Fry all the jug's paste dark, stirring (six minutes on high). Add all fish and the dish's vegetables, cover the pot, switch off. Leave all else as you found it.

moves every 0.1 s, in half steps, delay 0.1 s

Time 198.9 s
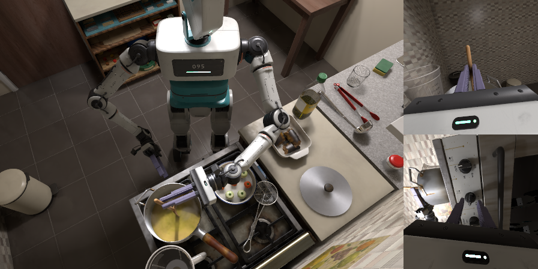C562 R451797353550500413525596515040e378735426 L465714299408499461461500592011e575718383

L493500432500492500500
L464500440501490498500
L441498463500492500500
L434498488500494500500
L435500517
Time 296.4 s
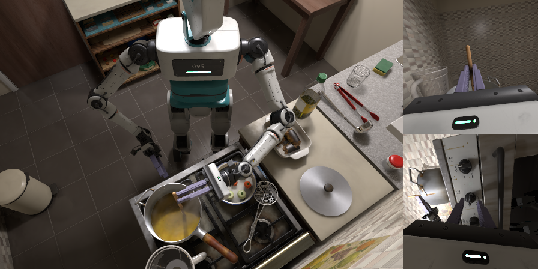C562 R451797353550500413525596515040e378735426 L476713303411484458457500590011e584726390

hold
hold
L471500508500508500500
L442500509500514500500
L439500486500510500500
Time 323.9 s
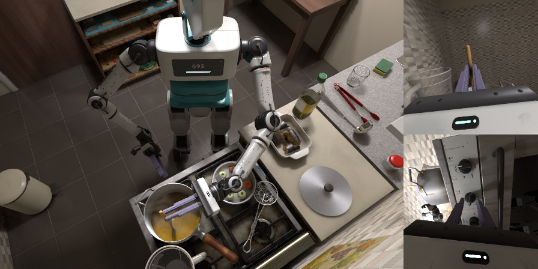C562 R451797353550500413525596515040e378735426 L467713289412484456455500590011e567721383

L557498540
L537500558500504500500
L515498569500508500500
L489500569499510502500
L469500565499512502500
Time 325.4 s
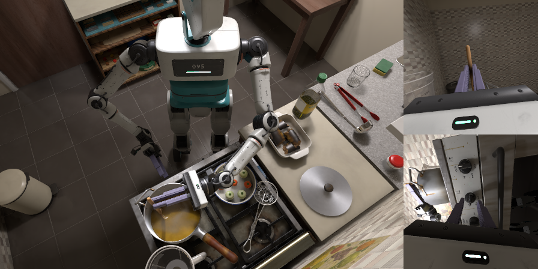C562 R451797353550500413525596515040e378735426 L456713297408484464463500593011e563721382

L554500453500486500500
L565500472500486500500
L570500498500488500500
L566500523500492500500
L550500546
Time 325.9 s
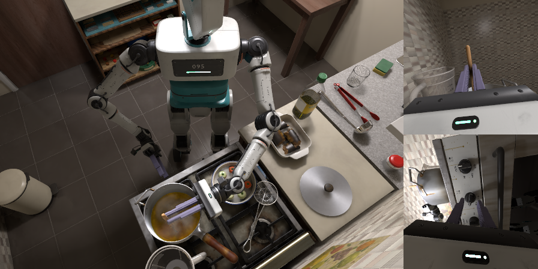C562 R451797353550500413525596515040e378735426 L470713287413485453453500588011e568721383

L529498561499504502500
L497500566499512502500
L470500559500516500500e514498503
L445500534500518500500e480486485
L438500505500516500500e448484473
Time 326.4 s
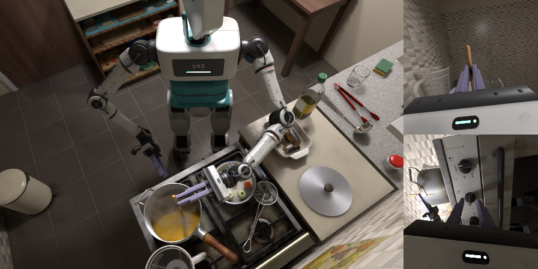C562 R451797353550500413525596515040e378735426 L475713302411484458457500590011e583725389

L452500470500506500500
L481500447500494500500
L521498453500482500500
L549500475500476500500
L552500515500488500500
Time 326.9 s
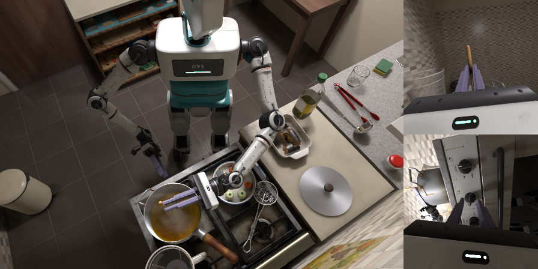C562 R451797353550500413526596515040e378735426 L467713295410484459458500591011e572722384

L532500550500506500500
L494500558500516500500
L458500550500520500500
L437500522500516500500
L433500490500510500500
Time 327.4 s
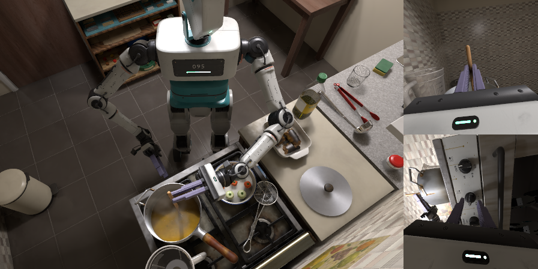C562 R451797353550500413525596515040e378735426 L470713305409484462461500592011e581724388

L445500460500500500500
L466500439500494500500
L495500431500490500500
L521500431500486500500
L544500444500484500500
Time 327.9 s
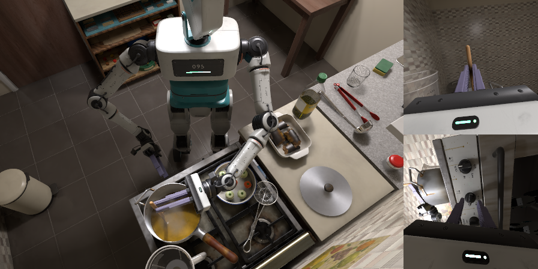C562 R451797353550500413525596515040e378735426 L459713294409484462462500593011e562721382

L561498462500486500500
L571500484500490500500e556502510
L571500507500492500500
L563500530
L551500549
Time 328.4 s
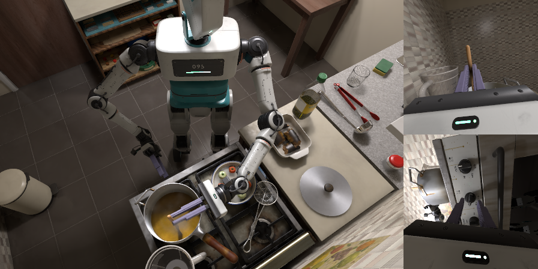C562 R451797353550500413525596515040e378735426 L475713286414484452451500587011e571721383

L531500562500506500500
L510498571500508500500
L487500570500510500500
L467500564499512502500
L449500551499514502500
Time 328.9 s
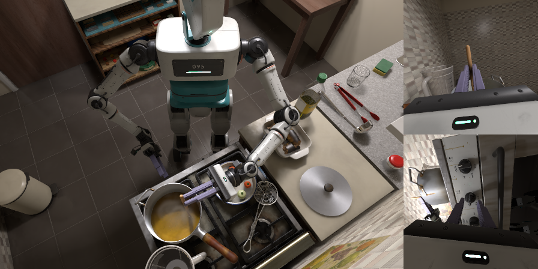C562 R451797353550500413525596515040e378735426 L481713303412485455455500589011e588725391

L437500533500512500500
L431500511500510500500
L431498489500508500500
L441498465
L454500453
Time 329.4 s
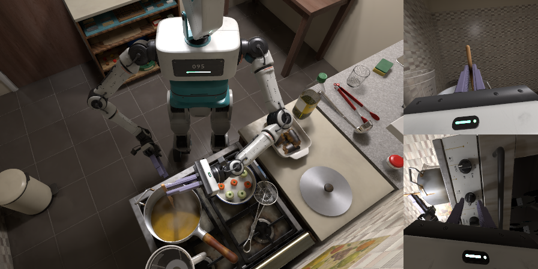C562 R451797353550500413525596515040e378735426 L465713309408484465464500593011e578725388

L474500468
L492500488500500500500
hold
hold
hold
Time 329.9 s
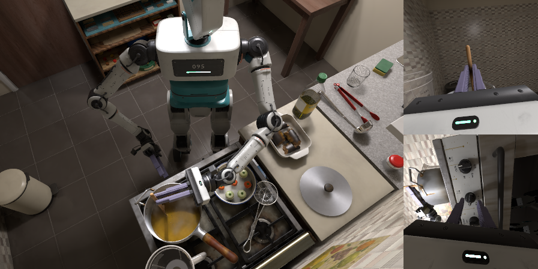C562 R451797353550500413525596515040e378735426 L458713303407484466465500594011e568723384

L502500496
L504500469500496500500
L509500441500492500500e467478486
L527500438501486498500
L548500450501484498500
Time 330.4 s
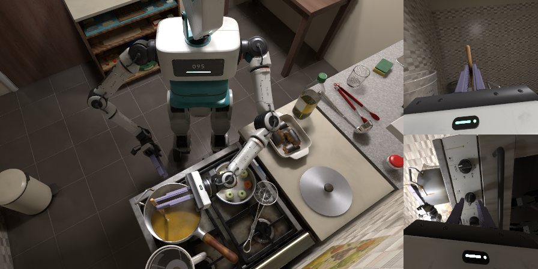C562 R451797353550500413525596515040e378735426 L459713298408484464464500593011e564721382

L565500479500484500500
L566500507500486500500
L550500537499496502500
L524500557499506502500
L485500554500516500500
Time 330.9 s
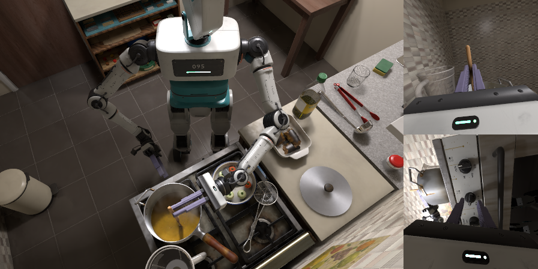C562 R451797353550500413525596515040e378735426 L474713294413485453452500588011e577723386

L455500538500522500500
L446498500498516499500
L460500465500502500500
L497500449500486500500
L536500454500478500500
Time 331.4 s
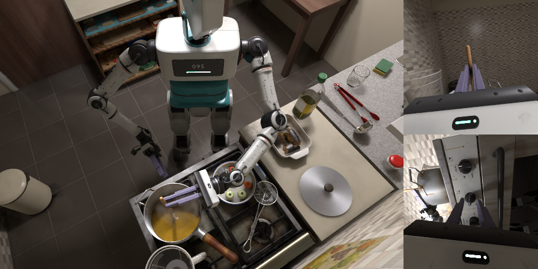C562 R451797353550500413525596515040e378735426 L465713298408484463463500593011e571722384

L560500485500482500500
L561500520
L538498550500504500500
L510500567500512500500
L478500565500516500500e522498509
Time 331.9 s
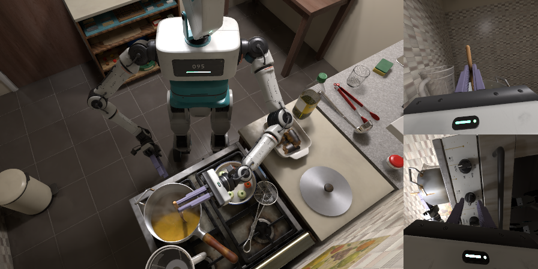C562 R451797353550500413525596515040e378735426 L477713296413485452452500588011e582724389

L453500552500516500500e493496495
L435498528499514502500e466496484
L429500504500510500500
L434500477
L446500457
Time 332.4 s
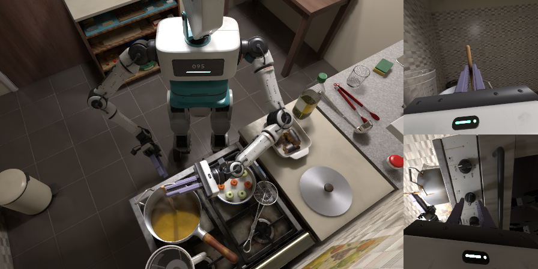C562 R451797353550500413525596515040e378735426 L465713308408484465465500594011e578724387

L466500441500496500500
L485500429500492500500
L510500428500490500500
L531500435500488500500
L551500447500486500500
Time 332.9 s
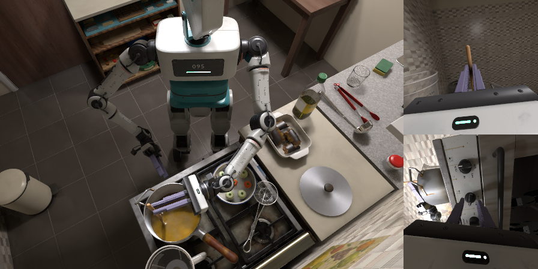C562 R451797353550500413525596515040e378735426 L457713293409484462462500592011e560719381

L564500465500488500500
L572502488500490500500
L572500510500492500500
L563500532
L550500548
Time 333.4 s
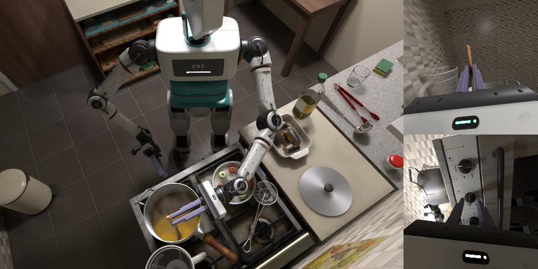C562 R451797353550500413525596515040e378735426 L474713286413485453452500588011e570720383

L531500562500504500500
L511498569500506500500
L485500569499510502500
L462500562499514502500e510502506
L444500542500514500500e487494490
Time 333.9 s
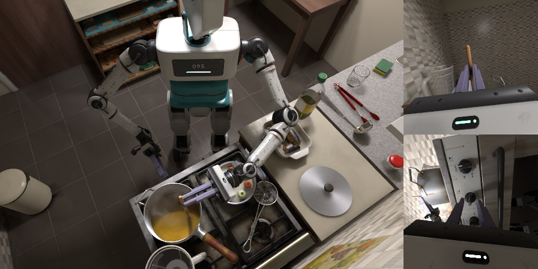C562 R451797353550500413525596515040e378735426 L481713300412485454454500589011e586725391

L435498521500514500500
L432500496500512500500
L438500471
L461500447
L487500436500494500500
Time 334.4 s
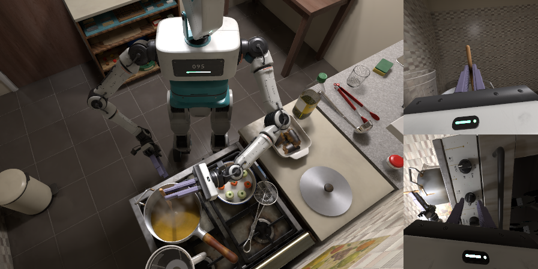C562 R451797353550500413525596515040e378735426 L464713305408484465465500594011e575723385

L522500440500484500500
L546500456501478498500
L559500494500482500500
L551498529
L517500548500508500500
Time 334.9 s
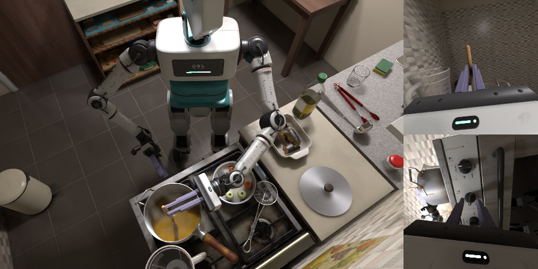C562 R451797353550500413525596515040e378735426 L470713294413484454454500589011e574723385

L478500549500522500500
L449500520500520500500
L444500484500510500500
L467498454500496500500
L501500438500486500500
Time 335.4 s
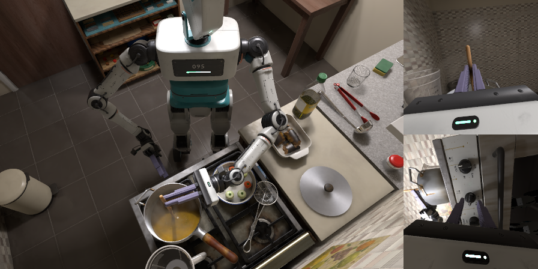C562 R451797353550500413525596515040e378735426 L466713301408484464464500593011e572722384

L537500446500482500500
L559500466500482500500e535500505
L568500497500488500500
L565500526
L547500549500502500500
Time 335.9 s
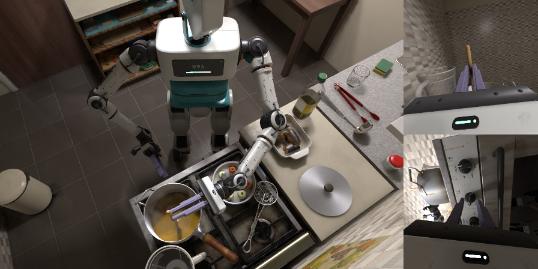C562 R451797353550500413525596515040e378735426 L474713290413484452452500588011e574722384

L527500561500506500500
L509500542
L503500514
hold
L500500500500502500500
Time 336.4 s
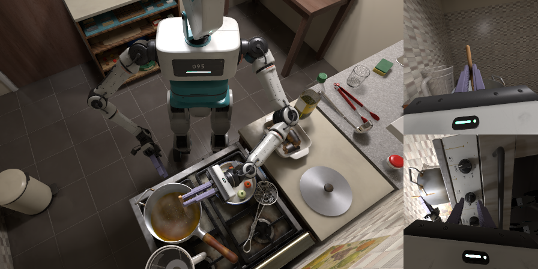C562 R451797353550500413525596515040e378735426 L481713300413484454453500589011e587724390

hold
L498500499
hold
hold
hold
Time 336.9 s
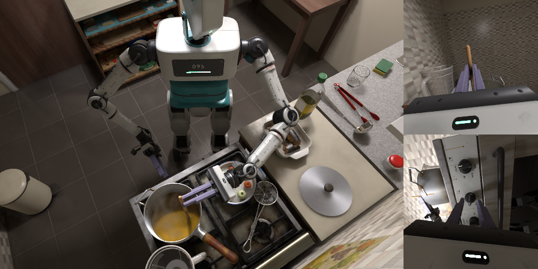C562 R451797353550500413525596515040e378735426 L481713300412484455454500589011e586724390

hold
L486500529500504500500
L471500555500510500500
L454500555500512500500
L439498538500512500500
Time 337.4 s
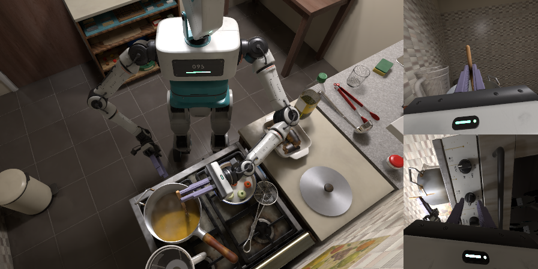C562 R451797353550500413525596515040e378735426 L478713306411485458457500590011e588725391

L429498515500512500500
L430500491500508500500
L437500468500504500500
L449500451
L468500440500496500500
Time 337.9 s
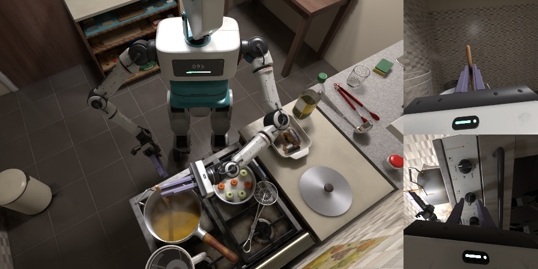C562 R451797353550500413525596515040e378735426 L460713308407484466466500594011e574724386

L487500430500492500500
L511500429500490500500
L531500435500488500500
L551500449500486500500
L563500467500486500500
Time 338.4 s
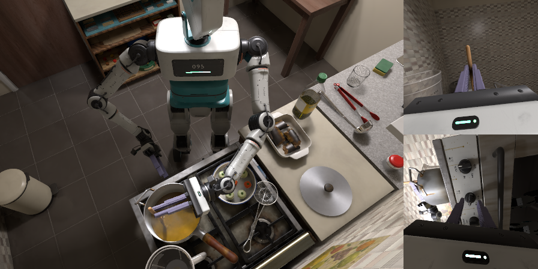C562 R451797353550500413526596515040e378735426 L459713290410484460460500592011e559719381

L571502490500488500500e565508511
L570500513500492500500
L558500539
L542500556
L515498564500506500500
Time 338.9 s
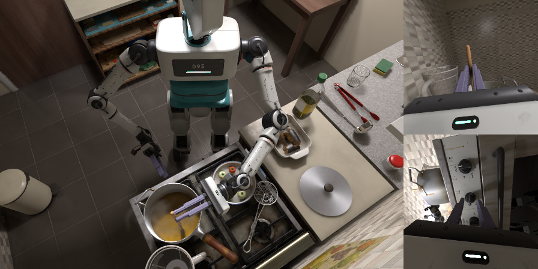C562 R451797353550500413525596515040e378735426 L475713288414485452451500587011e576722385

L490498567500512500500
L460500555500516500500
L443500535499518502500
L436500502499516502500
L445500471500508500500
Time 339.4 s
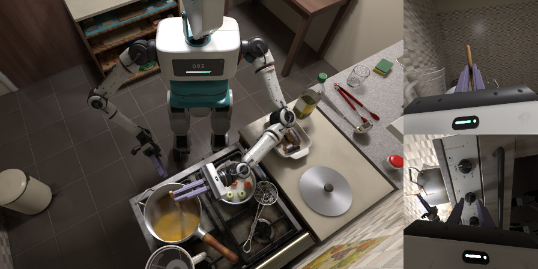C562 R451797353550500413525596515040e378735426 L472713305409484461461500592011e582724388

L475500451501494498500
L510500444501484498500
L542500465500480500500
L554500500500484500500
L537500537500498500500
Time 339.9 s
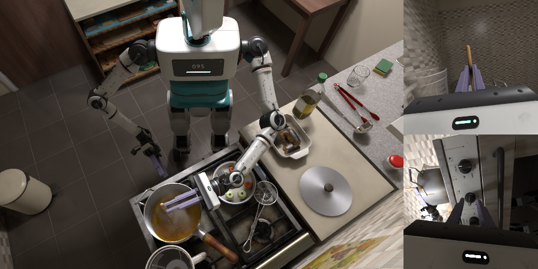C562 R451797353550500413526596515040e378735426 L468713294411485457456500590011e573722385

L503498557499514502500
L463500548499520502500e498492495
L439500523500518500500e463484479
L437498485
L451500456500500500500
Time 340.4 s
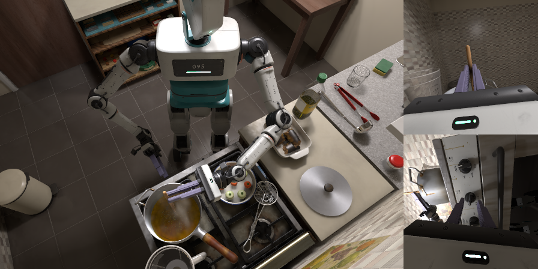C562 R451797353550500413525596515040e378735426 L466713304408484464464500593011e577723386

L478502437500492500500
L506500431500486500500
L536500439500484500500
L553500455500486500500
L568500476500488500500
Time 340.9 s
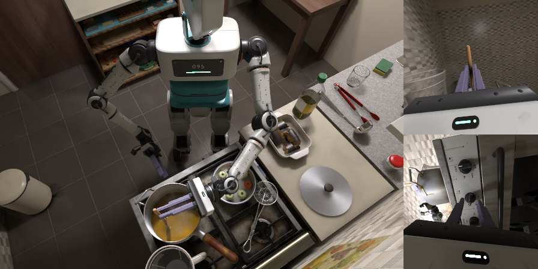C562 R451797353550500413525596515040e378735426 L463713289411484458458500591011e563719381

L571500501500490500500
L565498526
L554498548500500500500
L534500561500504500500
L513500570500508500500
